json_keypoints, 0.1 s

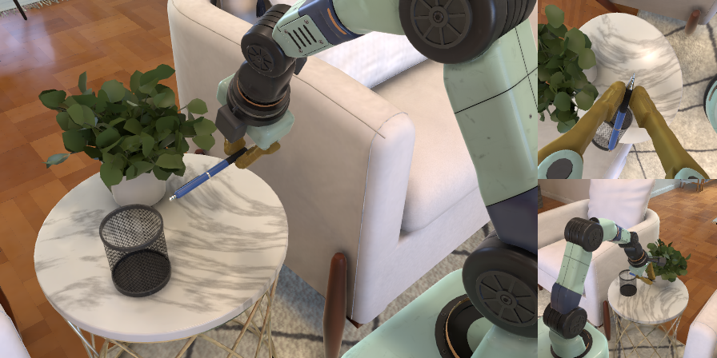R 441 15 645, 44 -9 -90, -90 -9 -43, 8. Camera -52 358 1104, 60 -47 -65, -62 -78 -1
{"arm": {"points": [388.4, 26.3, 752.0, 453.1, 16.7, 650.5, 428.2, 14.1, 638.6]}}

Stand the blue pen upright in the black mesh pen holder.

{"arm": {"points": [381.4, 44.1, 762.4, 454.3, 33.3, 666.9, 433.1, 27.4, 654.7]}}
